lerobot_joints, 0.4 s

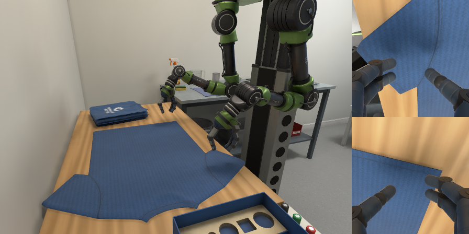R joints 18 -18 132 -156 77 -33, 400 -271 891, 6 2 -100, -95 -31 -6, 42, tips 0 -30 145, 12 29 147, -12 29 147. L joints 8 -34 140 15 -65 162, 320 224 884, 6 -4 -100, 99 -15 6, 42, tips 0 30 146, 12 -29 146, -12 -29 146. Torso joints 633. Base. Camera 728 843 1284, -31 -88 -35, -94 33 0
{"right_j1.pos": 17.7, "right_j2.pos": -17.8, "right_j3.pos": 131.5, "right_j4.pos": -155.7, "right_j5.pos": 77.0, "right_j6.pos": -33.1, "right_grip.pos": 33, "right_thumb_x.pos": 0.0, "right_thumb_y.pos": -30.3, "right_thumb_z.pos": 145.4, "right_index_x.pos": 11.5, "right_index_y.pos": 29.0, "right_index_z.pos": 146.5, "right_middle_x.pos": -11.5, "right_middle_y.pos": 28.9, "right_middle_z.pos": 146.5, "left_j1.pos": 8.3, "left_j2.pos": -34.4, "left_j3.pos": 140.4, "left_j4.pos": 14.6, "left_j5.pos": -64.7, "left_j6.pos": 162.1, "left_grip.pos": 33, "left_thumb_x.pos": 0.0, "left_thumb_y.pos": 30.3, "left_thumb_z.pos": 145.5, "left_index_x.pos": 11.5, "left_index_y.pos": -28.7, "left_index_z.pos": 146.3, "left_middle_x.pos": -11.5, "left_middle_y.pos": -28.7, "left_middle_z.pos": 146.3, "t1.pos": 632.7, "forward.pos": 0.0, "left.pos": 0.0, "turn_left.pos": 0.0}

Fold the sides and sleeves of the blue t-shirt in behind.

{"right_j1.pos": 16.6, "right_j2.pos": -22.1, "right_j3.pos": 130.4, "right_j4.pos": -158.0, "right_j5.pos": 73.4, "right_j6.pos": -33.0, "right_grip.pos": 34, "right_thumb_x.pos": 0.0, "right_thumb_y.pos": -30.8, "right_thumb_z.pos": 145.4, "right_index_x.pos": 11.5, "right_index_y.pos": 29.3, "right_index_z.pos": 146.6, "right_middle_x.pos": -11.5, "right_middle_y.pos": 29.3, "right_middle_z.pos": 146.6, "left_j1.pos": 5.8, "left_j2.pos": -41.2, "left_j3.pos": 140.1, "left_j4.pos": 11.3, "left_j5.pos": -59.7, "left_j6.pos": 163.4, "left_grip.pos": 33, "left_thumb_x.pos": 0.0, "left_thumb_y.pos": 30.3, "left_thumb_z.pos": 145.3, "left_index_x.pos": 11.5, "left_index_y.pos": -28.7, "left_index_z.pos": 146.4, "left_middle_x.pos": -11.5, "left_middle_y.pos": -28.7, "left_middle_z.pos": 146.4, "t1.pos": 632.7, "forward.pos": -0.1, "left.pos": 0.0, "turn_left.pos": 0.0}
